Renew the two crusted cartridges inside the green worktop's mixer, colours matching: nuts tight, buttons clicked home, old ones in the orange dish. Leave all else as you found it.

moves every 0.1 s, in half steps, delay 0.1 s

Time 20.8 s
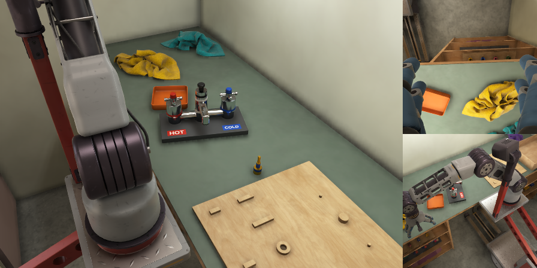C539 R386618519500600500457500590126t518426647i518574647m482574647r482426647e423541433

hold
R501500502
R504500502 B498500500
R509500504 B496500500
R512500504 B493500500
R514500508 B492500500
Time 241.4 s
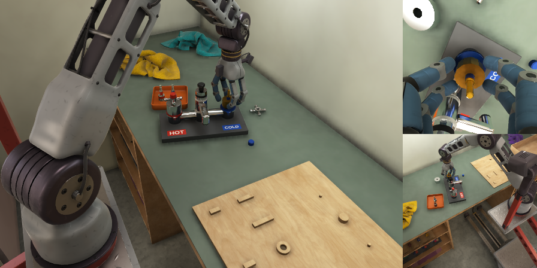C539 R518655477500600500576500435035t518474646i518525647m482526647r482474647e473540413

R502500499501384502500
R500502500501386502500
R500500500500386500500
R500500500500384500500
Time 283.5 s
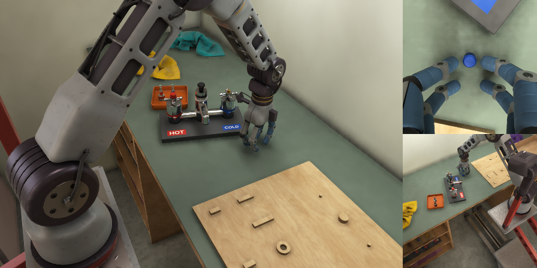C539 R538672442500600500570500571026t519479646i518521647m482521646r482479646e489541400

R500506500t500504500i500494500m500496500r500504500
Rt500504500i500495499m500496500r500504500
Rt500501500i500499499m500499500r500501500
Rt500504499i500493498m500494498r500506498
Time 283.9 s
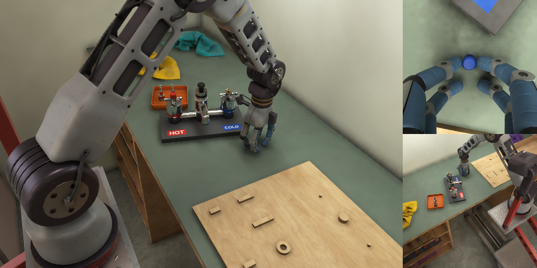C539 R538673442500600500570500571017t519483646i518516647m482517646r482483646e489542400

Rt500509496i500486494m500487495r500513495
Rt500513494i500480491m500482492r500518492
Ri500482492m500486494r500514494
Rt500513495i500481493
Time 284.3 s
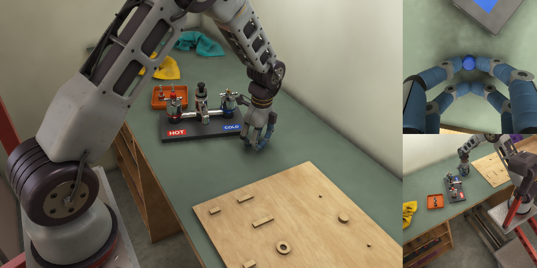C539 R538673442500600500570500571013t519485646i518514645m482506642r482494642e489542400

Rm500492497r500508497
hold
hold
hold
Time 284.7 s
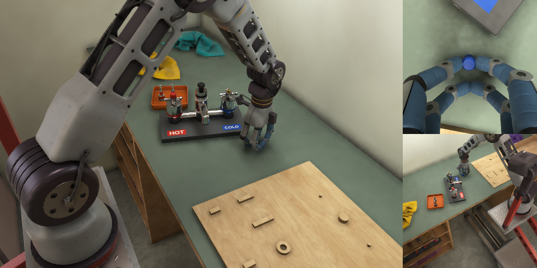C539 R538673442500600500570500571013t519485646i518514646m482506642r482494642e489542400

R500484500
R499464503
R498440508
R492424517
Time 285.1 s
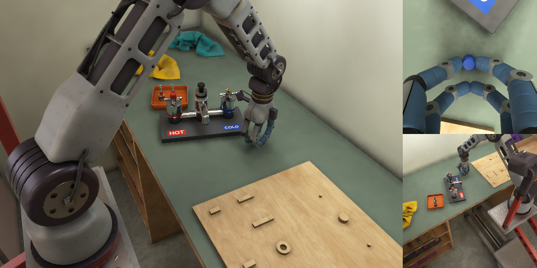C539 R538668443500600500570500571013t519485646i518514646m482506642r482494642e487540399

R484416531
R476418548
R468430562
R462438571
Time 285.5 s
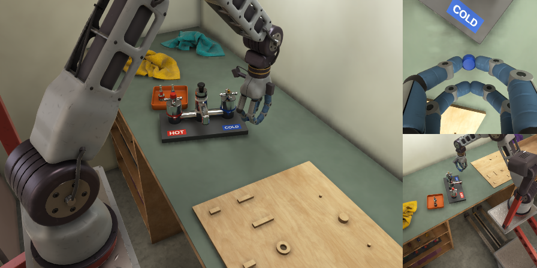C539 R534651450500600500570500571013t519485646i518514646m482506642r482494642e480533397

R460448576
R459452577
R461462574
R465474564
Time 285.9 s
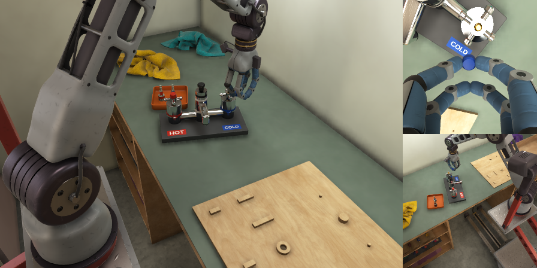C539 R526640466500600500570500571013t519485646i518514646m482506642r482494642e473532402

R479498541
R491518520
R499518506
hold
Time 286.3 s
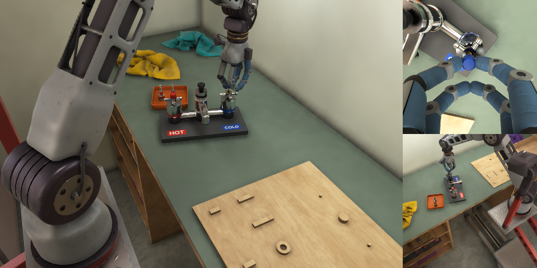C539 R522640474500600500570500571013t519485646i518514646m482506642r482494642e471534406

hold
hold
R500504500
R500510500
R500514500
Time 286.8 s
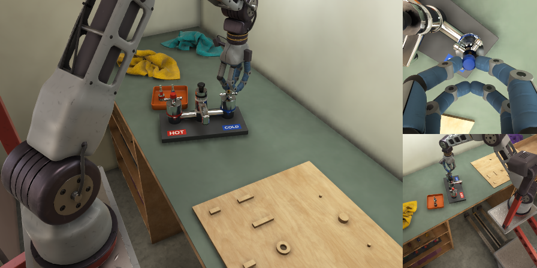C539 R521641474500600500570500571013t519485646i518514646m482506642r482494642e472534407

R500514500
R500514500
R500512500
R500508500
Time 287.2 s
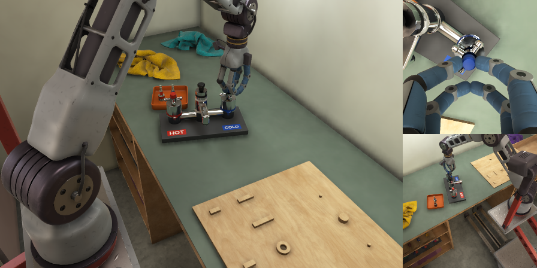C539 R522643474500600500570500571013t519485646i518514646m482506642r482494642e472535407

hold
hold
Rt500507497i500490496m500496498r500504498
R500500500t500499500i500499500m500499500r500501500
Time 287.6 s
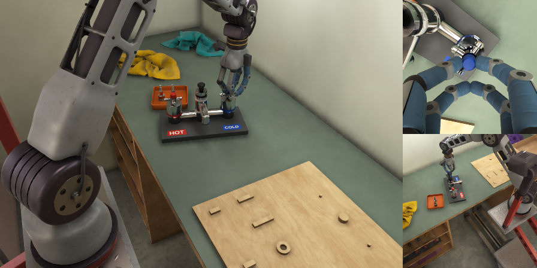C539 R522644474500600500570500571013t519485646i518514646m482506642r482494642e472536408

Ri500501500m500501500r500499500
Rt500499500
R500500500i500501500m500501500r500499500
R500498500t500499500m500501500r500499500
R500486500t500495500i500505500m500505501r500495501
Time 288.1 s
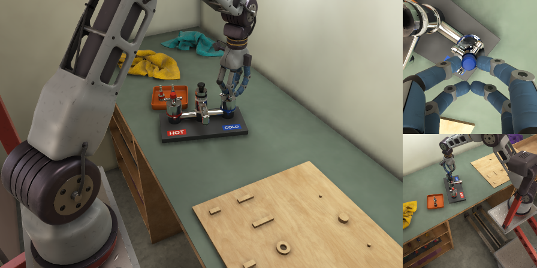C539 R522644474500600500570500571017t519482646i518516647m482508643r482492643e472536408

R504474502t500494500i500507500m500510502r500490502
R514472515t500496501i500505500m500511503r500489503
R525482525t500500501m500509502r500491502
R519502519t500501500m500506502r500494502
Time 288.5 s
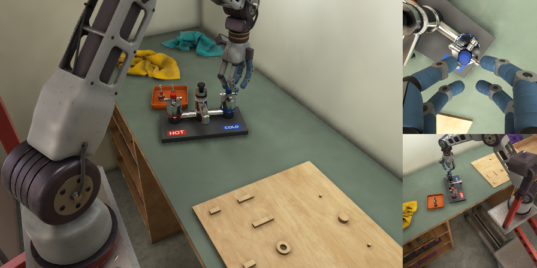C539 R523639476500600500570500571028t519477647i518521647m482517645r482483645e472535407

R510516508
R502522503
R501522502
R500526500
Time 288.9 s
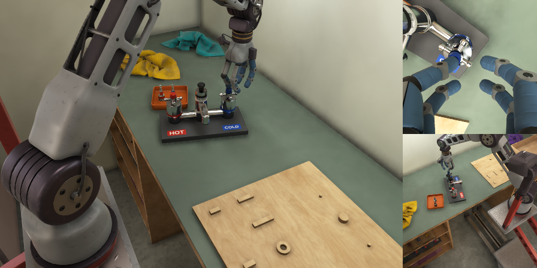C539 R525641478499600500570501571027t519478646i518522647m482521647r482479647e474538410

R500530500t500500501
R500530500t500500502
R503526501t500499503
R503516501
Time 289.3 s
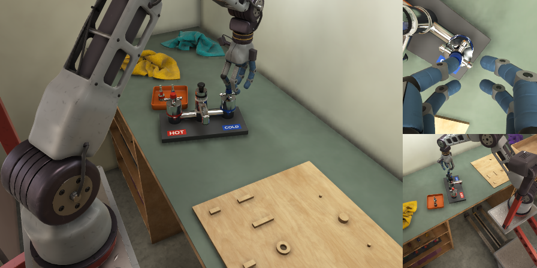C539 R525641478498600500570502571026t518479645i518522647m482521647r482479647e475539410

R500504500t500499503
R493492493t500499503
R485484483
R481484481
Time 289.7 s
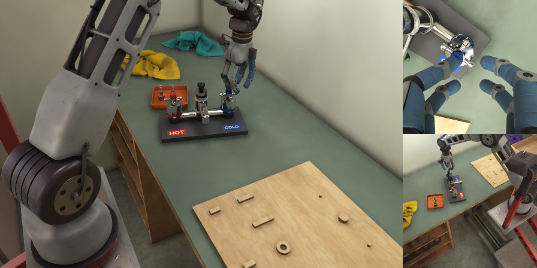C539 R524640477499600500570501571027t518478648i518522647m482521647r482479647e474538409

R482492483t500500499
R489498490t500500498
hold
R500500500t500500499
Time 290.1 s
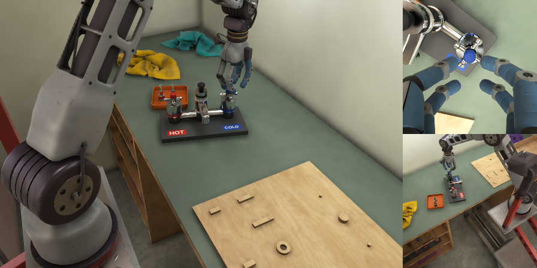C539 R521639474500600500570500571028t518478647i518522647m482521647r482479647e471534406

hold
R500498500t500499500i500502500m500502500r500498500
R500484500t500495500i500505500m500506500r500494500
R500466500t500492500i500509500m500509500r500491500
R502450496t500490500i500511500m500511500r500489500
R504442491t500489500i500512500m500511500r500489500
